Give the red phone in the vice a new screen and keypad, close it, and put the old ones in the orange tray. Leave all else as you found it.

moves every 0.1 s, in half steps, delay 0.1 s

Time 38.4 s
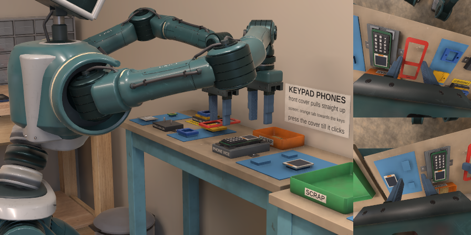C512 R547578608500600500449500586046e519534538 L525589648499600500449500586049e473524702

R555502421500500500500 L549508430e530522417
R540502442 L533516451
R526500461 L520518472
R513500483 L509514490
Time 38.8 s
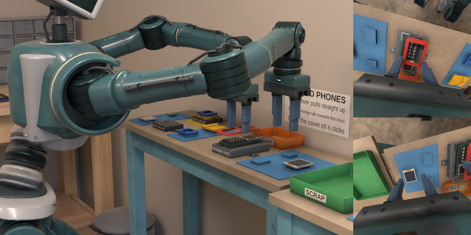C512 R558578591500600501449499586046e516536530 L535591633500600500449500586049e480529684

hold
R500500500
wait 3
L500504500
L500510500
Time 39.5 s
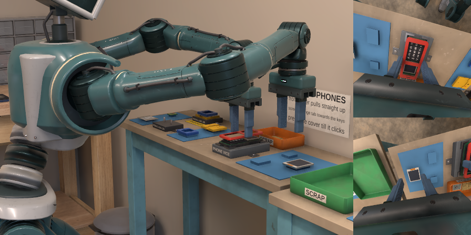C512 R560578589500600500449500586046e516537529 L536593632500600500449500586049e480530683

L500514500
L500512500
L498512500
L498512500
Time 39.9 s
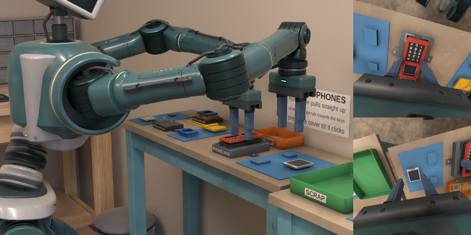C512 R560578589500600500449500586046e516537529 L536595632500600500449500586049e481531683

L500514502
L500520502
L500524502
L500526500
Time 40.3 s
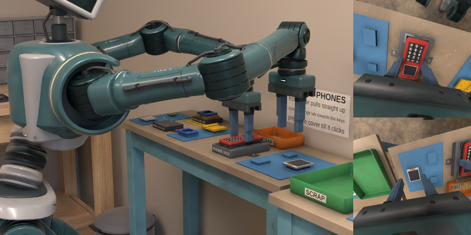C512 R559578589500600500449500586046e516537529 L536596632500600500449500586049e481532683

L500528500
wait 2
L500518500
L500510500
L500502500
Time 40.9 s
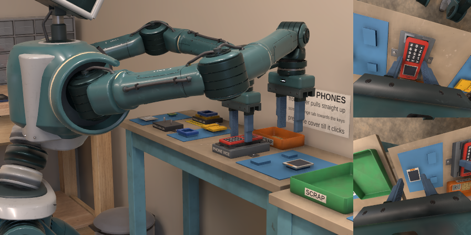C512 R559578589500600500449500586046e516537529 L536596632501600500449500586049e481532683

L500498500
L500496500
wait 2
L500496500500500502513
hold
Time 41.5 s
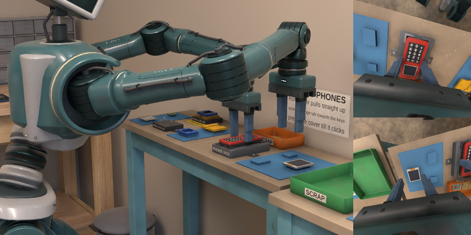C512 R560578589500600500449500586046e516537529 L536596632501600500449500586049e481532683

hold
hold
L500494500
L500484500
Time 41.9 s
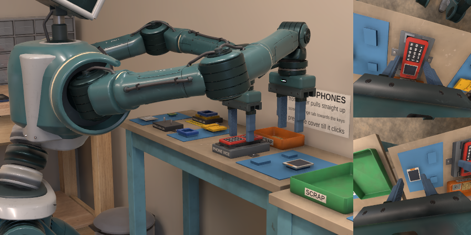C512 R560578589500600500449500586046e516537529 L536595632500600500449500586062e481532683

L498466501e492476498
L495448505
L481436518
L462430534
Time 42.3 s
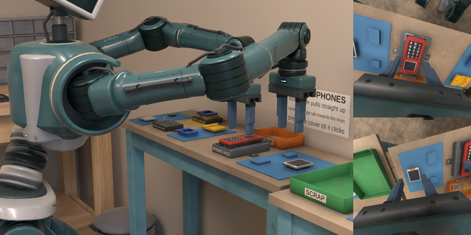C512 R560578589500600500449500586046e516537529 L535588632500600500449500586062e480528683

L444440550
L431458559500500500500e453456585
L428478562
L431490559
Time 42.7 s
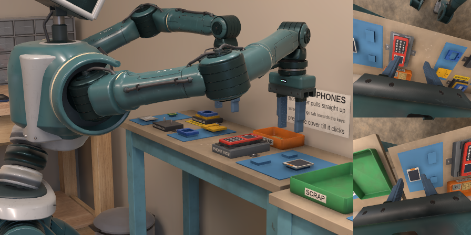C512 R560578589500600500449500586046e516537529 L525576642500600500449500586062e473519696

L445498546
L461500533
L479502519
L492502508
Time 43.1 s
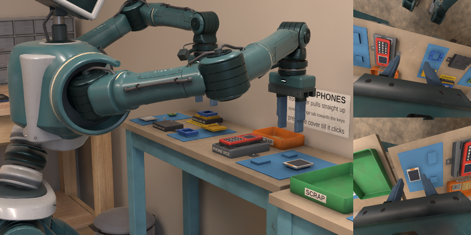C512 R560578589500600500449500586046e516537529 L513575652500600500449500586062e464516710

hold
hold
hold
hold
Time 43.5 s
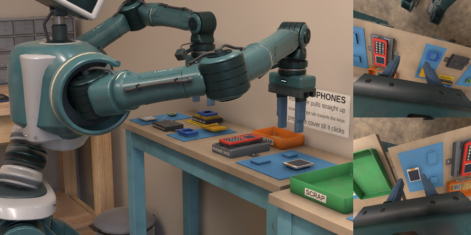C512 R560578589500600500449500586046e516537529 L512575653500600500449500586062e464516711

hold
hold
hold
hold
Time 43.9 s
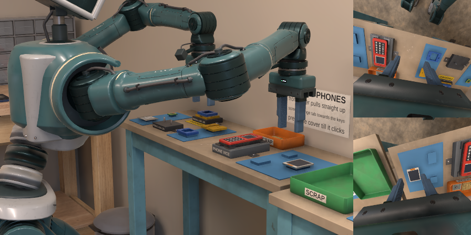C512 R560578589500600500449500586046e516537529 L512575653500600500449500586062e464516711

hold
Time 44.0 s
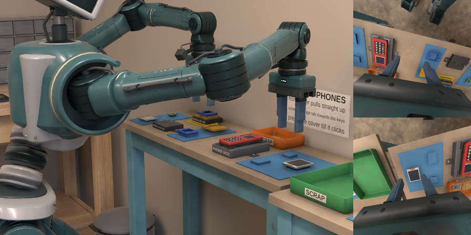C512 R560578589500600500449500586046e516537529 L512575653500600500449500586062e464516711

hold
hold
hold
hold
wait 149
done
